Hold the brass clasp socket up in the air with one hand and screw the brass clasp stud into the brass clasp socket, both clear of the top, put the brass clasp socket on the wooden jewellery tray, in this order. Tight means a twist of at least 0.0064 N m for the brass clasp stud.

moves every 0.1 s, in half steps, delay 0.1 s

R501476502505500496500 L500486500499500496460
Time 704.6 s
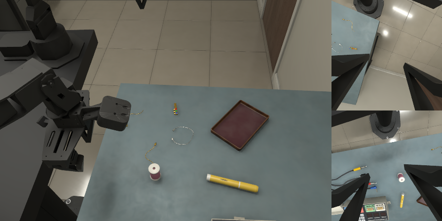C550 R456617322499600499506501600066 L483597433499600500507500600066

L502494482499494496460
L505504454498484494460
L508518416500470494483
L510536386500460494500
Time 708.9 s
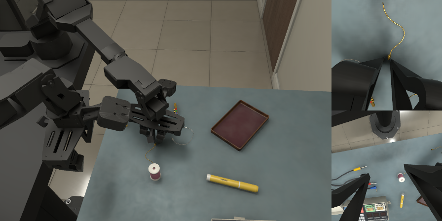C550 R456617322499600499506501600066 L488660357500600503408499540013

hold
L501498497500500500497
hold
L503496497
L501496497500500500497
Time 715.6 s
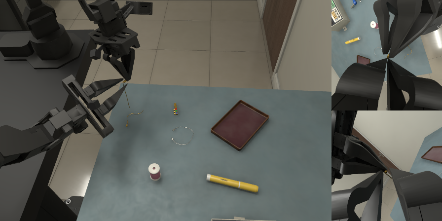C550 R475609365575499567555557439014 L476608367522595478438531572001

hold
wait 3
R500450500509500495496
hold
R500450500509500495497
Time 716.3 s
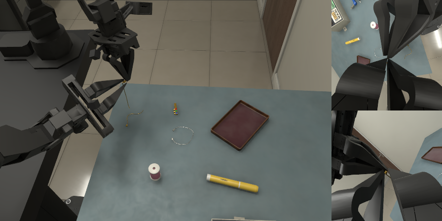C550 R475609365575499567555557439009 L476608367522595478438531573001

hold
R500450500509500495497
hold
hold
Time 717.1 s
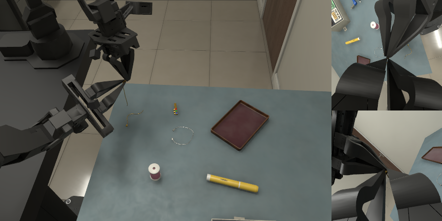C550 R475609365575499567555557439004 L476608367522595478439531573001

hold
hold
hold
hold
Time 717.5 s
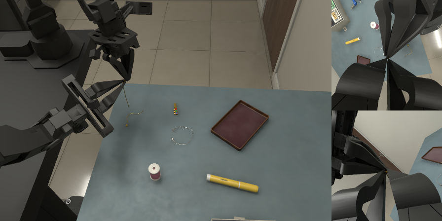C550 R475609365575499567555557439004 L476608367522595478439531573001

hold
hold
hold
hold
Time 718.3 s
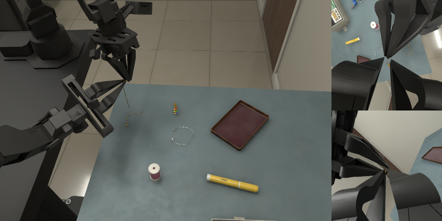C550 R475608365575499567555557439004 L476608367522595478439531573012

hold
hold
hold
hold
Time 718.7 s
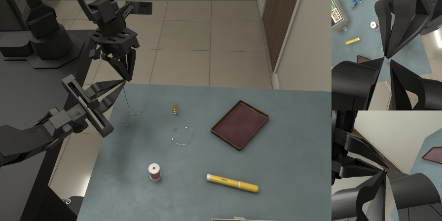C550 R475608365575499567555557439004 L476608367522595478439531573012

hold
R489436481509500490500 L526478518496490501500
R478422461509500488500 L546494539501478508500
R465420438505502485500 L539534550503464516500
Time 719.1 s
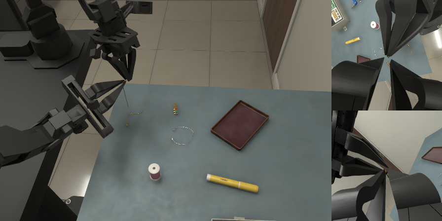C550 R474609364574499567556556439004 L477608368522595478437531572012

R456416424505502483500 L510582545507456521500
R451430416503500484500 L468614524508452523500
R447442411501500485500 L441630506510450522500
R446450409499500485500 L430638493510448522500
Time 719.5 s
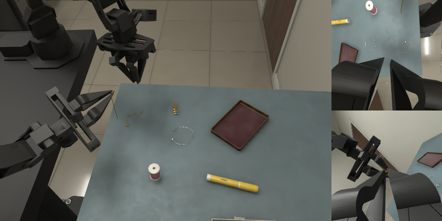C550 R468607353575497566558551437004 L478620375515598487419520555012

R444452409499500485500 L433640486511450519500
R446452413499500485500 L451638488512452517500
R448454419499500485500 L471628491512458515500
R456456424500500487500 L487608494510464511500
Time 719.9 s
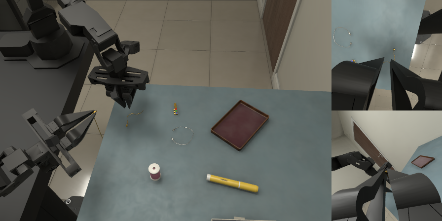C550 R461607340575497566560545434004 L468642373506600496405507530012

R463458432502500487500 L496586495507470508500
R474458452 L501554496
R485460469506500492500
hold
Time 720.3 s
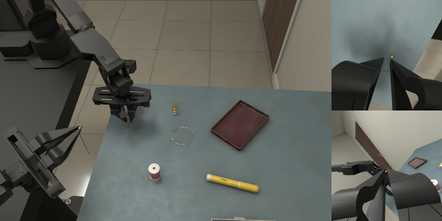C550 R456607331575497566562541433004 L467656373501600502401501515012

R497460491 L506496492
hold
hold
hold
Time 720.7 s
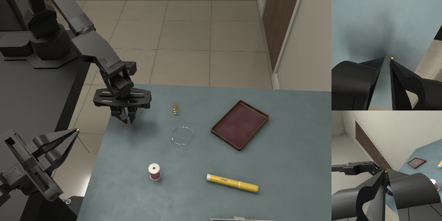C550 R455607330575497567562540433004 L467657373501600502401501515012

hold
hold
hold
hold
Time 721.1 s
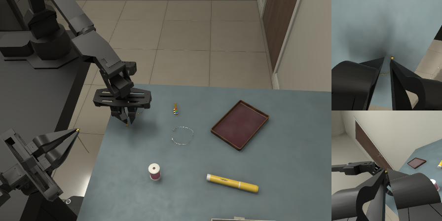C550 R455607330575497566562540433004 L467657373501600502401501515012

hold
hold
hold
hold
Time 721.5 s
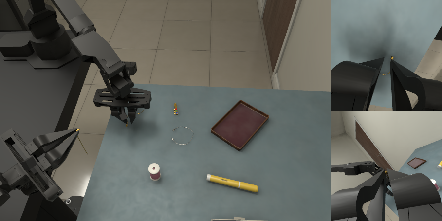C550 R455607330575497566562540433004 L467657373501600502401501515012

hold
hold
hold
hold
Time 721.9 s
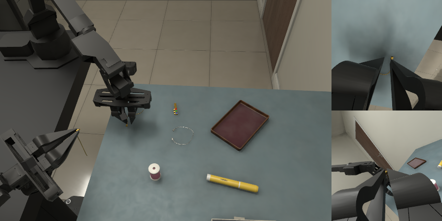C550 R455607330575497566562540433004 L467657373501600502401501515012

hold
hold
hold
hold
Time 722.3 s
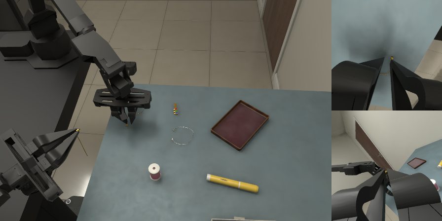C550 R455607330575497566562540433004 L467657373501600502401501515012

hold
hold
hold
hold
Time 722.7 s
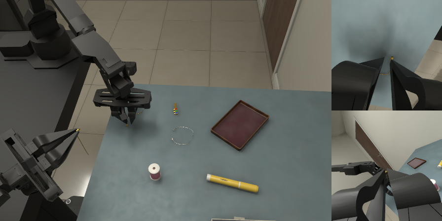C550 R455607330575497566562540433004 L467657373501600502401501515012

hold
hold
hold
hold
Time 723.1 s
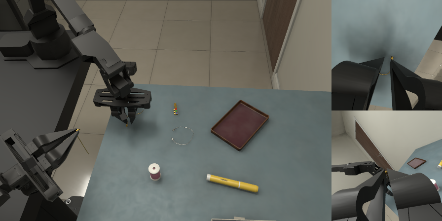C550 R455607330575497566562540433004 L467657373501600502401501515012

hold
hold
hold
hold
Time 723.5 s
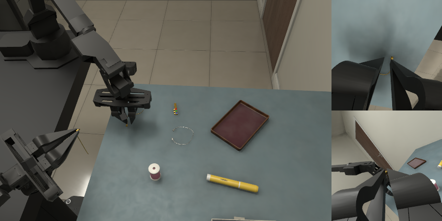C550 R455607330575497566562540433004 L467657373501600502401501515012

hold
hold
hold
hold
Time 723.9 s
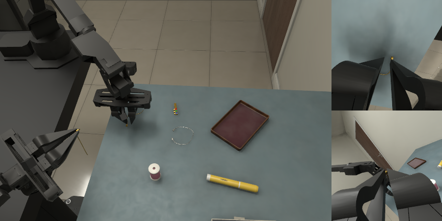C550 R455607330575497566562540433004 L467657373501600502401501515012

hold
L500486494499500498500
L495482493500500500500
hold
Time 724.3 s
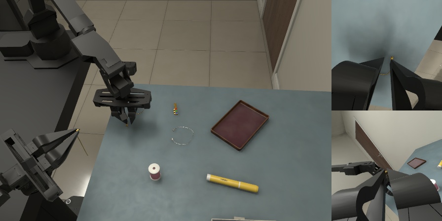C550 R455607330575497566562540433004 L467657373501600502401501514012

hold
hold
hold
hold
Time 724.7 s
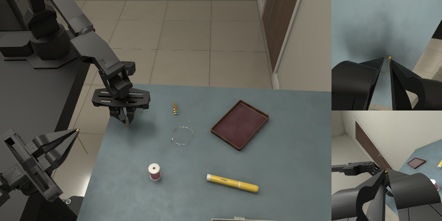C550 R455607330575497566562540433004 L466657374500600503401499515012

hold
L505480490
L503482490
L501502496500500500500
L498520501503500503500
L498524501
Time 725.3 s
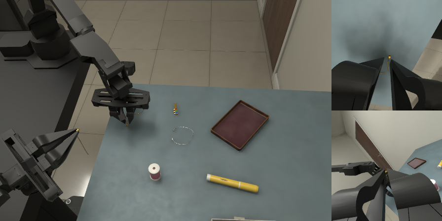C550 R455607330575497566562540433004 L466657373500600504401499515012

L500518500503500501500
hold
hold
hold
L506488494497500497500
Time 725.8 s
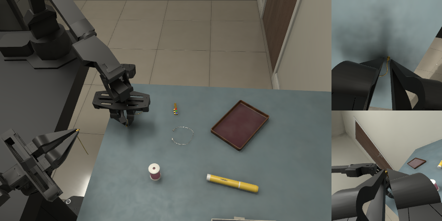C550 R455607330575497566562540433004 L465660374498600506401497515012

L507474491494500496500
L509472490
L509472490494500494500
hold
hold
hold
L509472488
hold
hold
L508472487
L506470487
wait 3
L507470491494500496487
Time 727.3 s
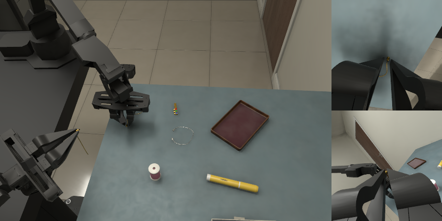C550 R455607330575497566562540433004 L465660374498600505401498515012

hold
hold
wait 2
L511438494490508491500
R503464501 L513402495487518488500
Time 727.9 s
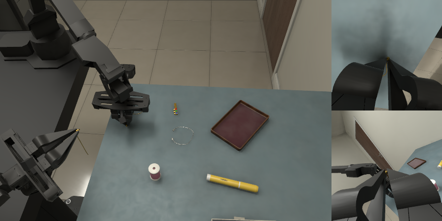C550 R455607330575497566562540433004 L465659374498600505401497515004

R512474521508500497500 L520356495483530483500
R526484544509500501500 L528326494481536477500
R539494569508500506500 L537312497481542475500
R546502581510500509500 L547304500479544471500
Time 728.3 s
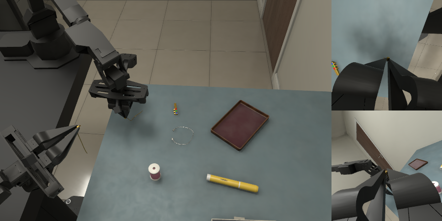C550 R456605332575495566562541433004 L466648374503600501404502528004

R553498589512500509500 L562304508479544471500
R559492594514500510500 L571308515479544471500
R559490594514500510500 L577318519481542471500
R556486593514500510500 L572332517483540470500
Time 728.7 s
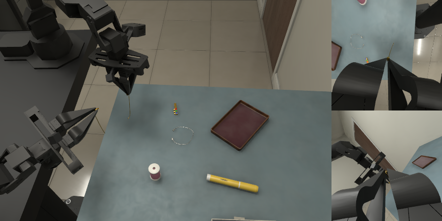C550 R463607345575497566560547435004 L474624375512599492415515551004

R550486586512500509500 L541364496485536469500
R545486579511500507500 L503400473487532471500
R541486566511500507500 L476432457489526474500
R531484553 L466450453490522478500
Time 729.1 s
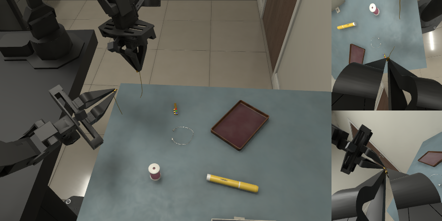C550 R471608358575497566557554438004 L481609376521597484430526566004

R523482534 L472462468490516484500
hold
hold
R506478504504500499500
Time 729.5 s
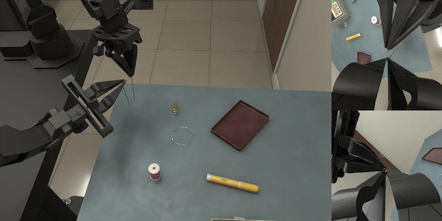C550 R475608365575498566556557439004 L478607370525595480438531572004

hold
hold
hold
hold
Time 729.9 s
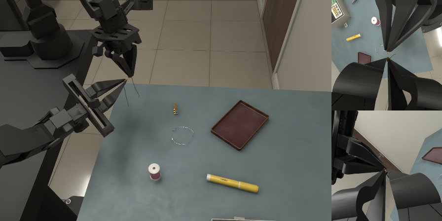C550 R475608365575498566555557439004 L477608369525595480438532572004

hold
hold
hold
hold
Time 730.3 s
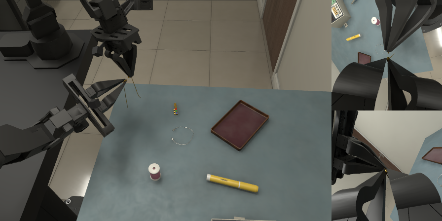C550 R475608365575498567555557439004 L477608369525595480438532572004

hold
hold
hold
hold
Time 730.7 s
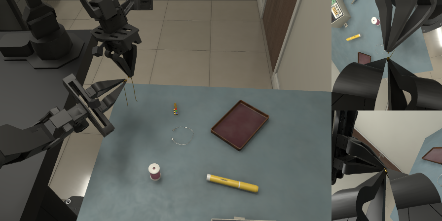C550 R475608365575498567555557439004 L477608369525595480438532572004

hold
hold
hold
hold
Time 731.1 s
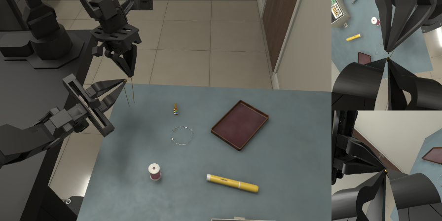C550 R475608365575498566555557439004 L477608369525595480438532572004

hold
hold
hold
hold
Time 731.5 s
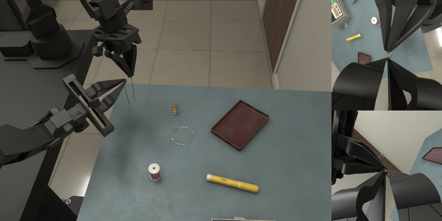C550 R475608365575498566555557439004 L477608370525595480438532572004

hold
hold
hold
hold
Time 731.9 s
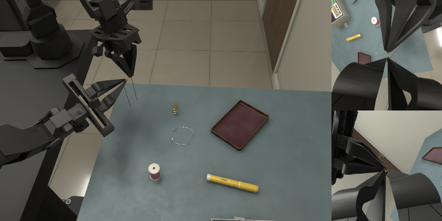C550 R475608365575498566555557439004 L477608370525595480438532572004

hold
hold
hold
hold
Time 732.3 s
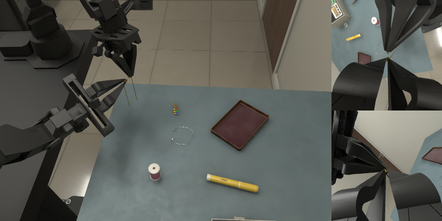C550 R475608365575498566555557439004 L477608370525595480438532572004

hold
hold
hold
hold
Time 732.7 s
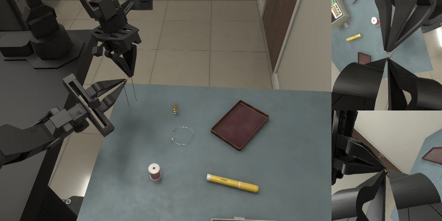C550 R475608365575498566555557439004 L477608370525595480438532572004

hold
hold
hold
hold
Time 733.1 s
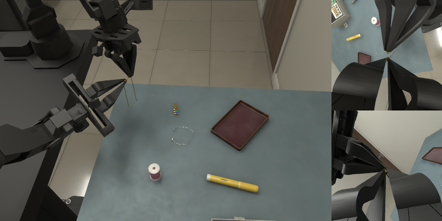C550 R475608365575498566555557439004 L477607370525595480438532572004

hold
hold
hold
hold
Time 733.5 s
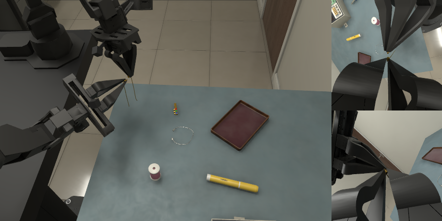C550 R475608365575498566555557439004 L477607370525595480438532572004

R498464501507500495500 L492464496494502494500
R494454500508500493500 L487468494495504493500
R492452501
hold
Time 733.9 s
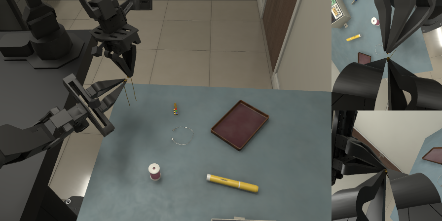C550 R475608365575498566556557439004 L477608369525595480439532572004

R494456500509500495500
R496456499
hold
hold
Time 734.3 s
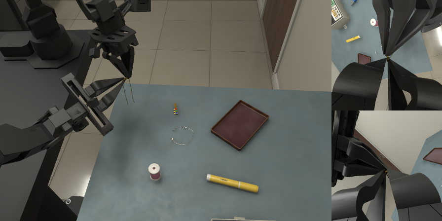C550 R475607366575497566556557440004 L476608369525595480439531573004

hold
hold
hold
hold
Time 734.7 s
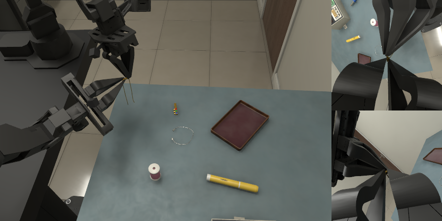C550 R475607366575497566556557440004 L476608369525595480439531573004

hold
hold
hold
hold
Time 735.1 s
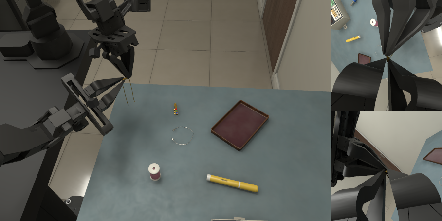C550 R475607366575497566556557440004 L476608369525595480440531573004

R498462501506500498500 L500466500
R498464501504498499500 L503468501
hold
hold
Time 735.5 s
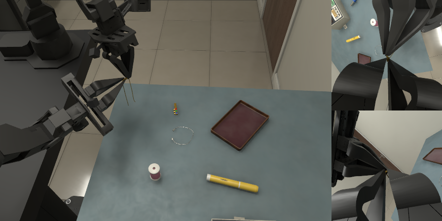C550 R475608366575498567556557440004 L476608369525595480440531573004

hold
hold
hold
hold
